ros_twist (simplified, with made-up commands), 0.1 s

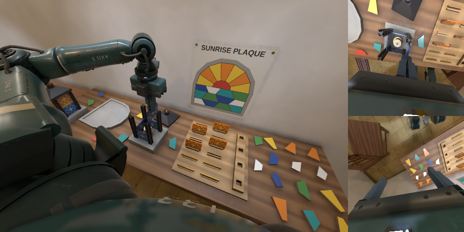R 373 -303 393, 0 0 -100, 0 100 0, 110. L 344 364 205, -1 0 -100, 22 -98 0, 3. Base. Head 39 42. Camera 94 53 519, 57 46 -68, 63 -78 0

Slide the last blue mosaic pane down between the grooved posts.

right_twist: {linear: {x: 0.000, y: 0.000, z: 0.000}, angular: {x: 0.00, y: 0.00, z: 0.00}}
right_gripper: {position: 0.110}
left_twist: {linear: {x: 0.000, y: 0.000, z: -0.090}, angular: {x: 0.00, y: 0.00, z: 0.00}}
left_gripper: {position: 0.000}
cmd_vel: {linear: {x: 0.000, y: 0.000}, angular: {z: 0.00}}
head: {pan: 0.00, tilt: 0.00}
